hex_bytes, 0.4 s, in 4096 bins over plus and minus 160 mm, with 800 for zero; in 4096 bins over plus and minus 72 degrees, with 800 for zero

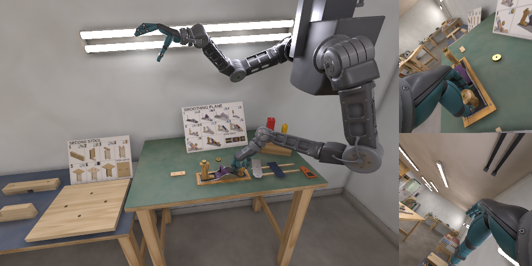R -205 28 801, -78 57 -27, -54 -82 -19, 96, tips 15 -12 123, 21 106 124, 4 106 125, -13 107 122. L 187 630 761, 1 100 1, 99 -1 11, 37, tips 15 -18 124, 24 -70 126, 6 -70 126, -9 -40 66. Base. Camera 680, -3 47 88, 100 5 0

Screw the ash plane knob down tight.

800800800800800800000800800800800800800800800800800800800800800800800800800CA880C7677E77F78357F28008307E87F38007D8800800800
